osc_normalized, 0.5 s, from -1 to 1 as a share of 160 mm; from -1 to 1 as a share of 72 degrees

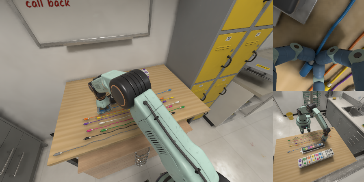R 548 259 0, 0 -1 -100, -100 -5 0, 3, tips 0 -14 132, 2 2 132, -10 6 132. Base. Camera 49 184 647, 68 -23 -70, -32 -95 0

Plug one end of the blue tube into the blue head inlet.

[0.072, -0.147, 0.442, -0.195, -0.034, 0.130, 1.00, 0.000, 0.000, 0.000, 0.000, 0.000, 0.000, 0.000, 0.000, 0.000, 0.000, 0.000, 0.000]
